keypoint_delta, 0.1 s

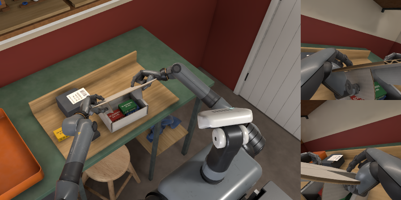R -5 1032 962, -61 54 -57, -74 -13 66, 11, tips 16 28 123, 25 66 124, 6 44 67, -13 41 60. L -157 1032 847, 70 54 47, 48 13 -87, 21, tips 17 -20 123, 26 -72 125, 6 -44 75, -13 -40 67. Base. Camera 1167, 5 76 65, 100 -6 0

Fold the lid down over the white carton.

R500501500502500497496499503t501498500i500501500m500500503r500500502 L500500500498499505502500497t501499500i500502499m500500500r500500500 B500500500
